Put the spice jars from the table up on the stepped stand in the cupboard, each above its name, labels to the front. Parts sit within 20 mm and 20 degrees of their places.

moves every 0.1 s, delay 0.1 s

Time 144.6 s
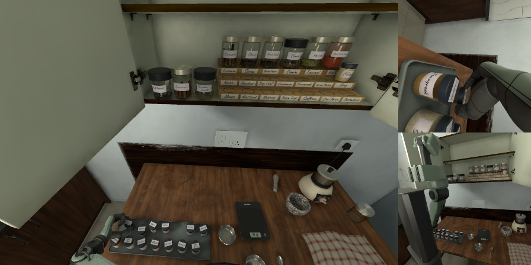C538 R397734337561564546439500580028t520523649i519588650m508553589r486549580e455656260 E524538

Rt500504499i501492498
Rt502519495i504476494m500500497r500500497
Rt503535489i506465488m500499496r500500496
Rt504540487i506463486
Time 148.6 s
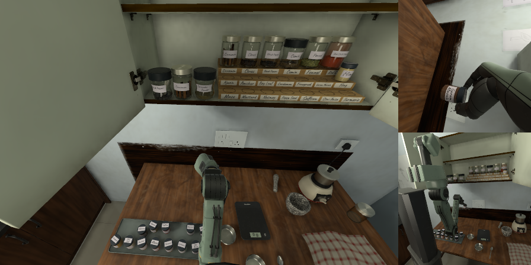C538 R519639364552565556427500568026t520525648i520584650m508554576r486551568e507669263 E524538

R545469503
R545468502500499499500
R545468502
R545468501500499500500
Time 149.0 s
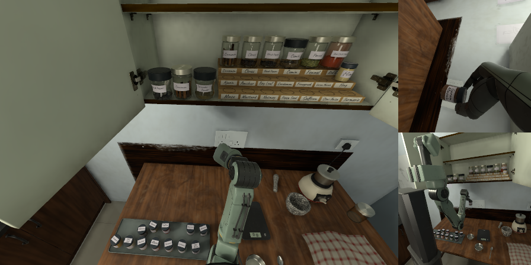C538 R539625366551564557425500567026t520525648i520584650m508554576r486551568e519663279 E524538

R544468501501499500500
R544467500
R543466500501499500500
R543466500501499500500
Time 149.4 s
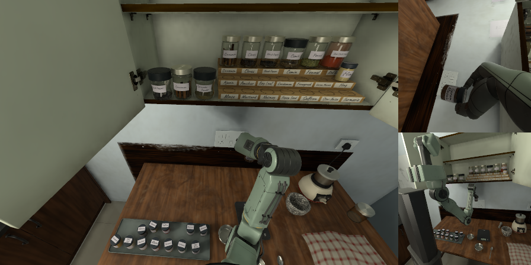C538 R559611366550564559424499565026t520525648i520584650m508554576r486551568e537653290 E524538

R543465500502499500500
R542465499502499500500
R540463498502499500500
R539462498502499500500
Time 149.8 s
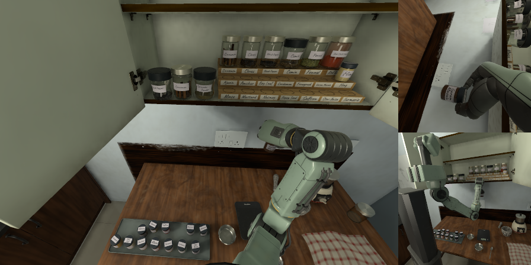C538 R577595366548562561423497564026t520525648i520584650m508554576r486551568e555640295 E524538

R538461497502499500500
R536459496502499500500
R534457495
R532456495502500500500
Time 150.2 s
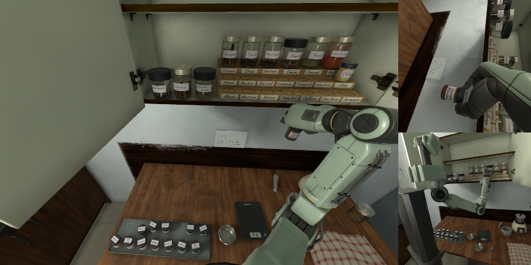C538 R594578365547561564422495562026t520525648i520584650m508554576r486551568e572624296 E524538

R529456496
R526457499
R522460501500500499500
R517467503
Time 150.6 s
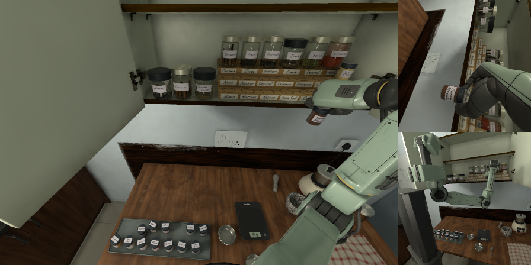C538 R606559364546561565421494561026t520525648i520584650m508554576r486551568e584605296 E524538

R512475504
R505487503
Rt503526493
R499500500500500500500
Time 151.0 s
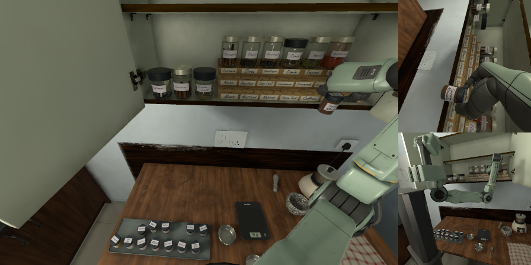C538 R611550365546561564421495561026t520525648i520584650m508554576r486551568e588594296 E524538

hold
hold
R504489505499500499500
R509478512
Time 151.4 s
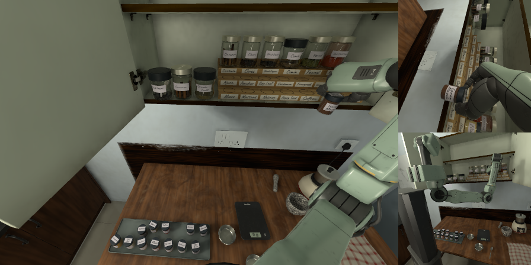C538 R611550365546561564421495561025t521525648i520585650m508554576r486551568e588594296 E524538

R512470520498500499500
R514469527
R516472535500501499500
R517477541
